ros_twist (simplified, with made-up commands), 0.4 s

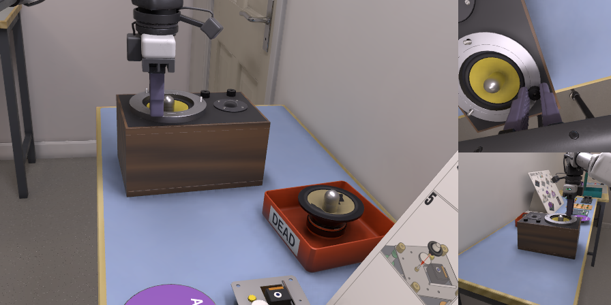R 590 -94 153, 1 0 -100, -35 -94 0, 16. Base. Camera 303 -763 433, 49 75 -44, 86 -51 8

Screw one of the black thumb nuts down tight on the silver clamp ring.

twist: {linear: {x: 0.001, y: 0.001, z: 0.000}, angular: {x: 0.00, y: -0.01, z: -0.88}}
gripper: {position: 0.032}
cmd_vel: {linear: {x: 0.000, y: 0.000}, angular: {z: 0.000}}
